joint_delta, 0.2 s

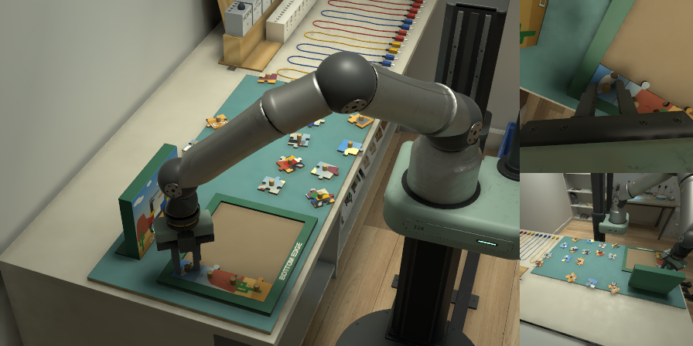R joints 27 51 -37 94 39 48 66, 382 -443 39, 0 0 -100, -56 83 0, 27. Torso joints 515. Camera 1342 67 1115, -74 -27 -62, -34 94 -1

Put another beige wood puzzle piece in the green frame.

R497493495500496507503500
